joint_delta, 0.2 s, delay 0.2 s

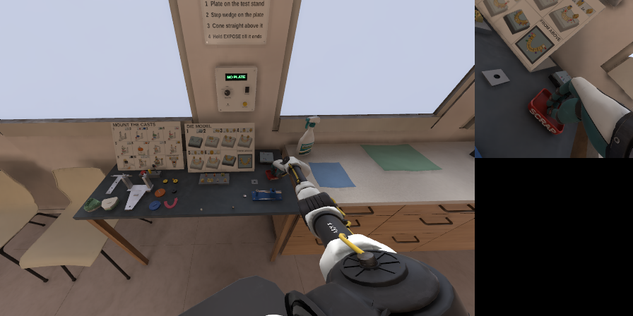R joints 34 33 40 62 -36 -46, 576 -533 23, 26 0 -97, 97 1 26, 1, tips 15 38 125, 24 53 126, 7 55 126, -10 41 61, -21 40 56. Torso joints 458. Base. Head -26 41. Camera 67 -42 729, 68 -32 -66, -43 -90 0

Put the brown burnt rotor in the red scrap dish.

R481504539480492537509t500494500i500506500m500505500r500500501l500500500 B500500500 E500500
